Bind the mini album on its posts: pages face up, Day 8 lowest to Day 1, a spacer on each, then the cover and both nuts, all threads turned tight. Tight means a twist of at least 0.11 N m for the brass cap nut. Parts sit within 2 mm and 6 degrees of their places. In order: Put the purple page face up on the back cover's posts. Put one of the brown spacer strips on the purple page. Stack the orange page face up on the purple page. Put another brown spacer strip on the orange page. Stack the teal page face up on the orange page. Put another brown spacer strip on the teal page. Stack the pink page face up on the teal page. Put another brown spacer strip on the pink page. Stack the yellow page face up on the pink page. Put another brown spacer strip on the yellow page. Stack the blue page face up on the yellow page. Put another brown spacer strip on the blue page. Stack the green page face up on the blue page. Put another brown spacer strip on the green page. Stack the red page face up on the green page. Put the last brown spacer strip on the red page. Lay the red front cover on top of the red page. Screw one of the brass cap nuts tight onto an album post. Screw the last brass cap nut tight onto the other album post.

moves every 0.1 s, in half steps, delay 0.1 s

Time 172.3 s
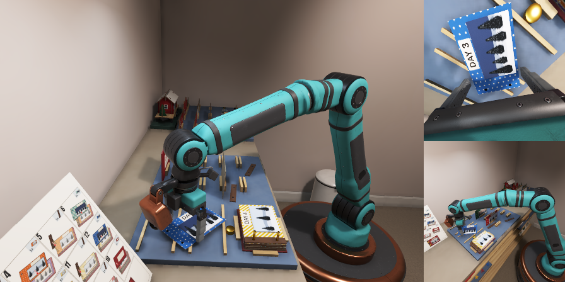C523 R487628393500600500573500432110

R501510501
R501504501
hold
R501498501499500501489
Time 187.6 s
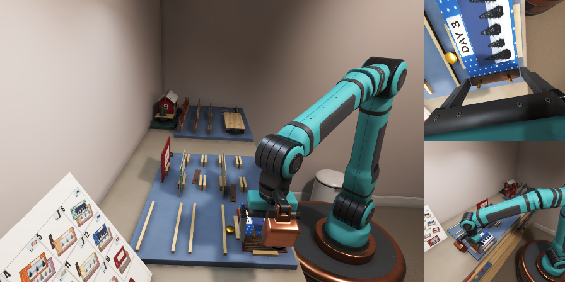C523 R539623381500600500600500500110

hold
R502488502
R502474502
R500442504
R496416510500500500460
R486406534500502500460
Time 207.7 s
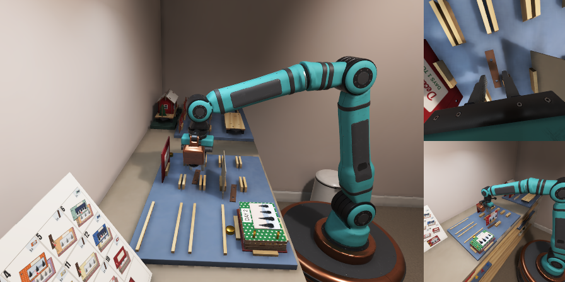C523 R492623468500600500600500490034

R500502502
R500508502
R500520504
R502530504
R502532504
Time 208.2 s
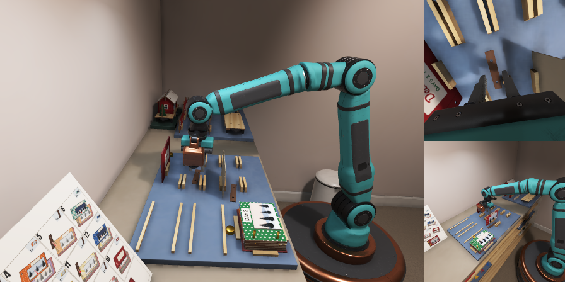C523 R492624468500600500600500490034

R502530502
R502520502
hold
R500504502
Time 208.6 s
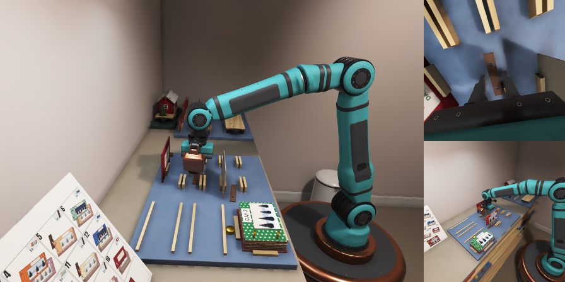C523 R492630469500600500600500490034

hold
R500498502500500500482
R502498502
hold
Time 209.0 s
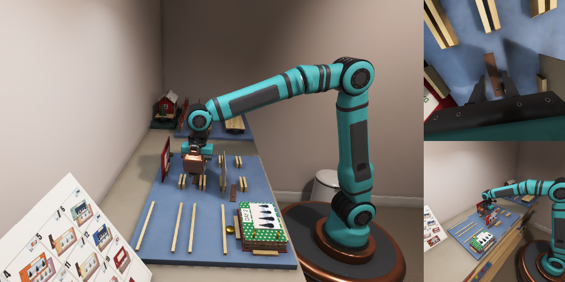C523 R492631469500600500600500490030

hold
hold
R502498502498500500495
hold
hold
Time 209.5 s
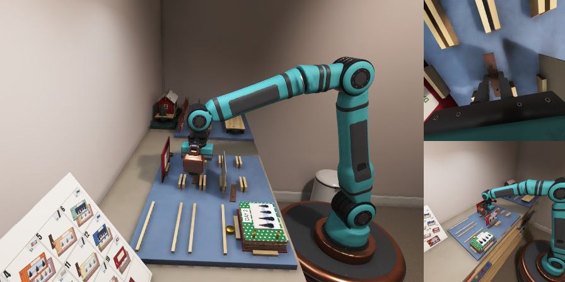C523 R492631469500600500600500490019

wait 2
R502490502
R502476502
R502446500
R502422496500504500500
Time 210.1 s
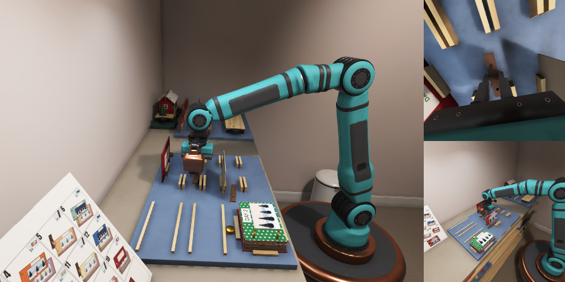C523 R492630469500600500600500490019

R504416476500512500500
R507430451500522500500
R509452422500532500500
R511472403500542500500
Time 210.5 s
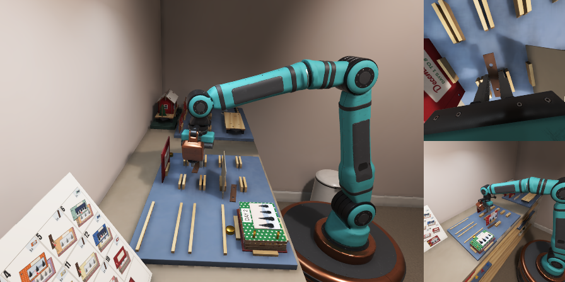C523 R493617465500600500599500484019

R512484393500546500500
R514490390500548500500
R517490391498548501500
R519490392498548501500
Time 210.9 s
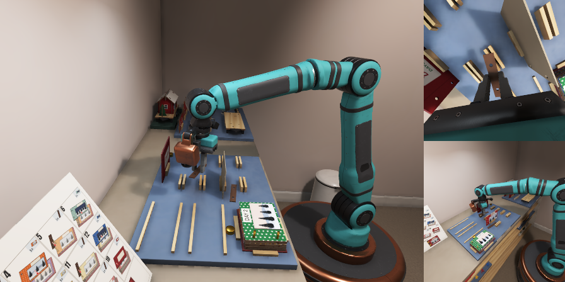C523 R495613447500600501591500459019

R530492397498546501500
R542494399498546501500
R552496403498548501500
R557496405498548501500
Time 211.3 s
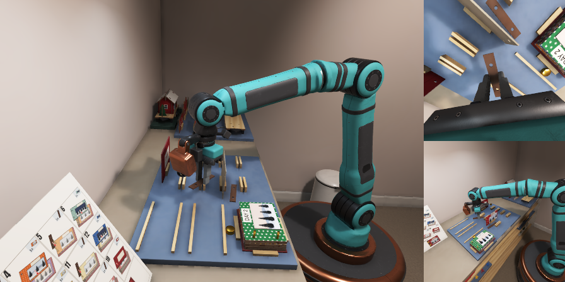C523 R499612428500600500575500434019

R562496409499548499500
R566496412498548499500
R575496421498548499500
R585498428499548502500
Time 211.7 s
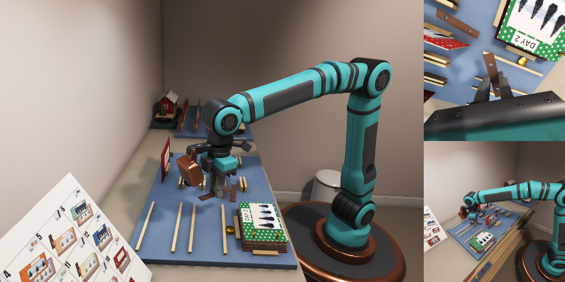C523 R509612411500600500553500415019

R590498434500546500500
R592496437498546499500
R593496439498546499500
R588498441498546499500
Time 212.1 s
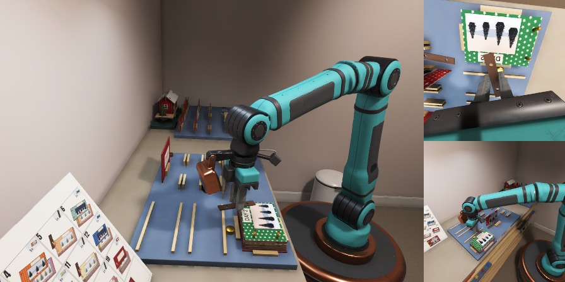C523 R524612399499600500526501403019

R575502451500538500500
R555504464500528500500
R531506480500516500500
R516504492
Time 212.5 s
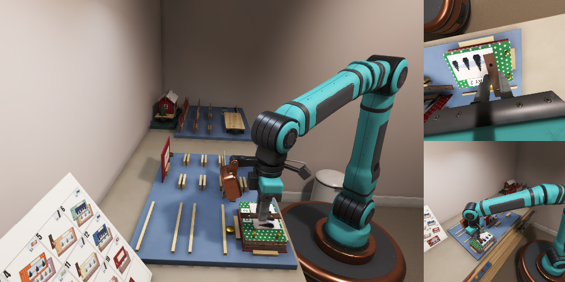C523 R538613389499600500502500400019

hold
hold
hold
R500498496
R502498488
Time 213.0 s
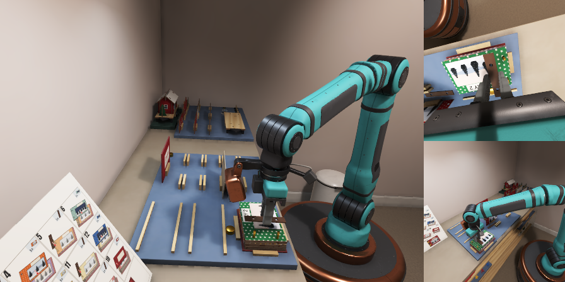C523 R540614388499600500499500400019

R502500474
R502500466
R502504468
R502506476
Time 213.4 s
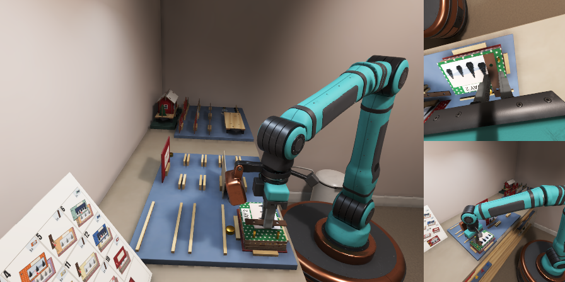C523 R540614384499600500499500400019

R502510488498500500500
R502512496
R502522502
R502528502
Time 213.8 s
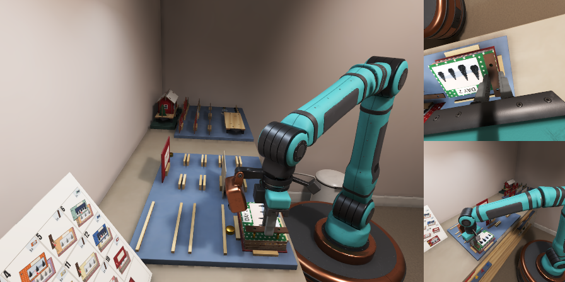C523 R540616381499600500499500400019

R502528502
R500522502
hold
hold
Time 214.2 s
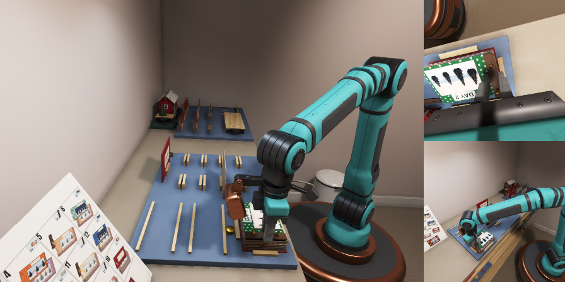C523 R540621381499600500499500400019

R502498502
hold
R502498502
hold
R502498502500500500510
R502498502500500500509
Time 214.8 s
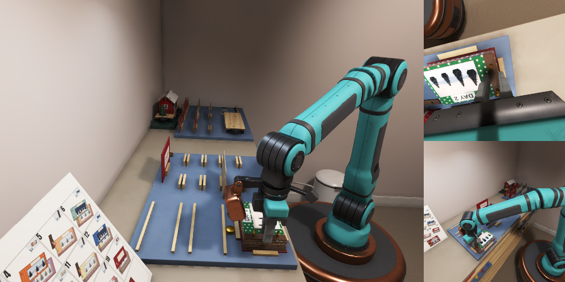C523 R540622381499600500499500400019

hold
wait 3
R500486502
R500474504500500500496
R498452512500494500500
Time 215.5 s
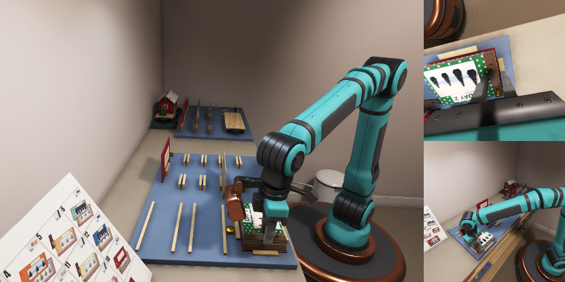C523 R540622381499600500499500400028

R496436522500486500500
R490432542500474500500
R485438558500464500500
R480446567500456500500
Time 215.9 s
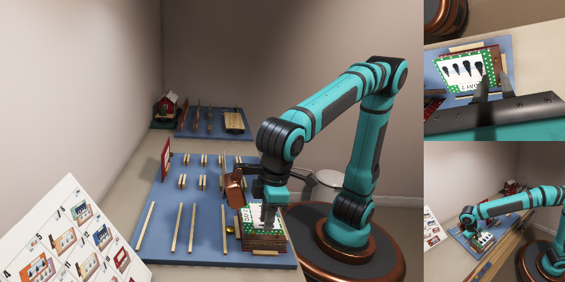C523 R539613384499600500506500400024

R479452572500454500500
R480452571500452500500
R480452573500452500500
R478452573500452500500
